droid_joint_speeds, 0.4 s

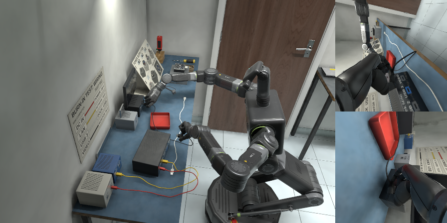R joints 97 39 -85 57 121 -45 -103, 751 -230 35, 68 1 -74, -1 100 0, 8, tips 17 31 106, 18 63 108, 6 46 63, -10 43 55, -22 42 51. L joints 129 60 -113 129 82 -30 -33, 485 113 104, 67 -7 -74, 11 99 0, 8, tips 18 -31 106, 19 -62 108, 7 -45 62, -10 -43 56, -22 -42 50. Torso joints 153. Base. Camera 414 1170 1112, 11 -78 -62, -99 -15 2

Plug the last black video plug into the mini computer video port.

[0.00, -0.04, 0.00, -0.04, -0.01, 0.00, 0.00, 1.00, 0.001, 0.004, -0.003, 0.001, -0.007, -0.003, 0.000, 0.000, 0.000, 0.000, 0.000, 0.000, 0.000, 0.000, 0.000, 0.00, 0.00, 0.00, 0.00, 0.00, 0.00, 0.00, 1.00, 0.000, 0.000, 0.000, 0.000, 0.000, 0.000, 0.000, 0.000, 0.000, 0.000, 0.000, 0.000, 0.000, 0.000, 0.000, 0.000, 0.000, 0.000, 0.000]
